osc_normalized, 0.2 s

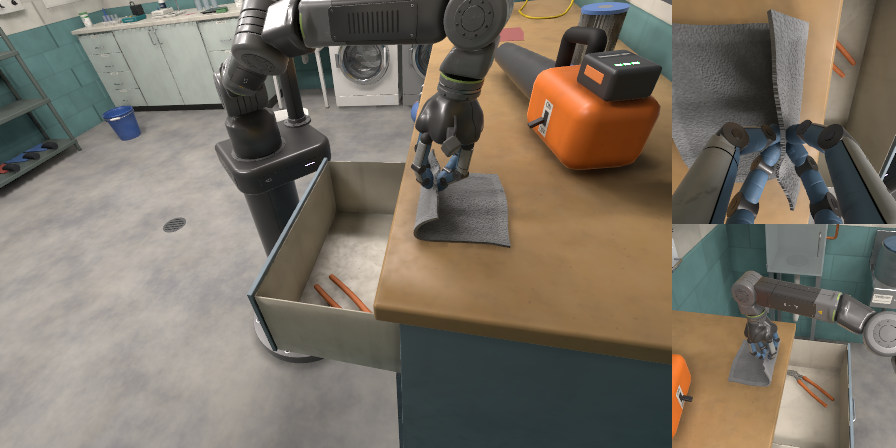R 598 152 279, -12 -12 -99, -99 -1 12, 7, tips 0 -12 146, 12 1 146, 2 11 145, -10 -2 145. Camera 979 -210 624, -71 31 -63, 49 86 -13

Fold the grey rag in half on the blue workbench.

[0.100, 0.109, -0.009, 0.058, -0.057, 0.007, 0.93, 0.000, -0.006, 0.008, 0.007, 0.000, 0.004, 0.002, 0.018, 0.010, -0.017, 0.001, 0.010]
